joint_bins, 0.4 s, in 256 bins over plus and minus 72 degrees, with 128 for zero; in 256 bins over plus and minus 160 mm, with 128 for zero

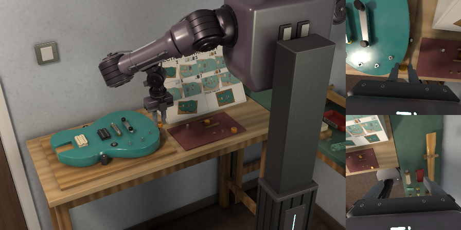R joints -12 120 15 124 -73 25 135, 377 -347 408, 0 0 -100, 0 -100 0, 110. L joints 42 56 -69 99 -72 -28 128, 398 264 111, 0 0 -100, 9 -100 0, 24. Torso joints 923. Base. Camera -990 733 1045, 80 -30 -52, -37 -93 -3

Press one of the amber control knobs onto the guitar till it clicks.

128 128 128 128 128 128 128 255 121 151 132 131 139 140 110 0 128 128 128 128
